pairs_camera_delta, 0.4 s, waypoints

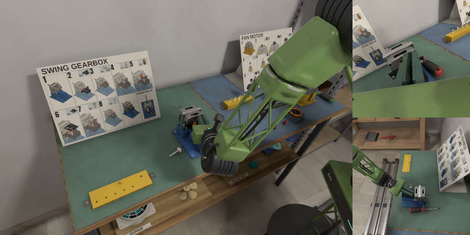R 97 -3 845, -14 -55 83, 99 -1 16, 7. Base. Camera 680, 8 -74 -67

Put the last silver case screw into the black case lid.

position x=+0 y=+1 z=+1 grip=+15 | base forward=+0 left=+0 turn_left=+0.0
